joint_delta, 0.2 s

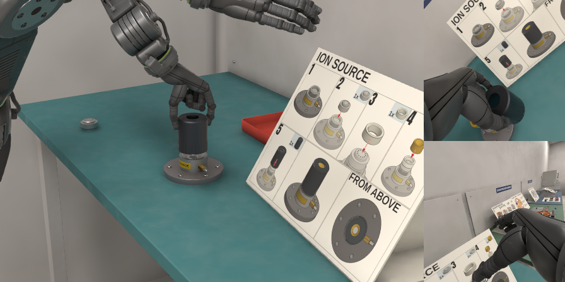R joints -6 131 31 127 62 -71 148, 514 -286 387, 80 16 -58, 36 -90 24, 81, tips 13 -10 103, 18 89 104, 3 90 105, -11 90 102, -24 88 86. L joints 129 13 -119 115 78 -61 105, 465 -28 147, -1 -4 -100, -100 2 1, 33, tips 12 -8 105, 12 -70 105, 5 -37 53, -8 -35 47, -18 -35 43. Torso joints 664. Base. Camera 47 -1139 575, 35 86 -37, 92 -38 0

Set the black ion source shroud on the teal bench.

L462499496507440563439485t501479497i502522496m500500500r500500500l500500500 B500500500
